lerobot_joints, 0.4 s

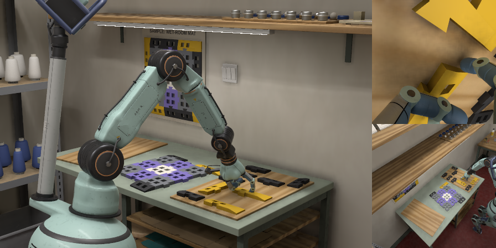R joints 18 26 113 50 13 -64, 505 -137 17, 41 0 -91, 91 -1 41, 65, tips 0 29 103, 40 23 147, -41 23 147. Torso joints 195. Base. Camera -1078 -1336 749, 71 66 -23, 68 -73 0
{"j1.pos": 17.8, "j2.pos": 25.6, "j3.pos": 112.8, "j4.pos": 50.4, "j5.pos": 13.3, "j6.pos": -63.9, "grip.pos": 46, "thumb_x.pos": 0.0, "thumb_y.pos": 28.6, "thumb_z.pos": 102.6, "index_x.pos": 40.5, "index_y.pos": 22.9, "index_z.pos": 146.7, "middle_x.pos": -40.6, "middle_y.pos": 23.1, "middle_z.pos": 146.7, "t1.pos": 194.7, "forward.pos": 0.0, "left.pos": 0.0, "turn_left.pos": 0.0}

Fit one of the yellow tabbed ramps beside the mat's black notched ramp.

{"j1.pos": 17.8, "j2.pos": 25.6, "j3.pos": 112.8, "j4.pos": 50.5, "j5.pos": 13.3, "j6.pos": -63.9, "grip.pos": 30, "thumb_x.pos": 0.0, "thumb_y.pos": 28.4, "thumb_z.pos": 101.9, "index_x.pos": 30.5, "index_y.pos": 17.9, "index_z.pos": 146.7, "middle_x.pos": -30.6, "middle_y.pos": 18.1, "middle_z.pos": 146.7, "t1.pos": 194.7, "forward.pos": 0.0, "left.pos": 0.1, "turn_left.pos": 0.0}
